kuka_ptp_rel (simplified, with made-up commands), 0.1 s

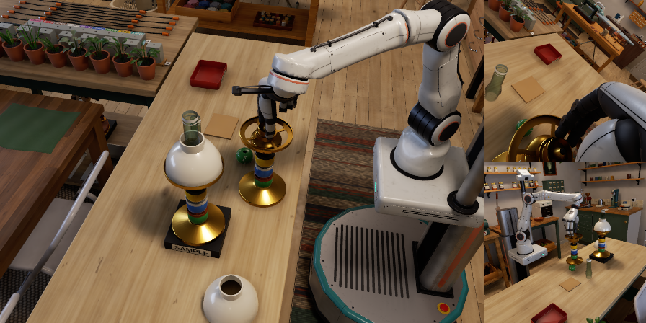R joints -37 14 84 -75 120 73, 540 194 265, 0 0 -100, 22 -98 0, 42, tips 21 35 176, 34 98 178, 9 97 178, -14 60 80, -31 60 72. Torso joints 439. Base. Camera 459 1119 1052, 11 -70 -71, -98 -18 2

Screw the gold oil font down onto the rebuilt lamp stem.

PTP_REL {A1 0.06, A2 -0.02, A3 -0.01, A4 0.12, A5 -0.06, A6 0.19}
GRIP(43.5)
SET_thumb({thumb_x -0.4, thumb_y -1.2, thumb_z 0.0})
SET_middle({middle_x 0.0, middle_y 1.5, middle_z 0.1})
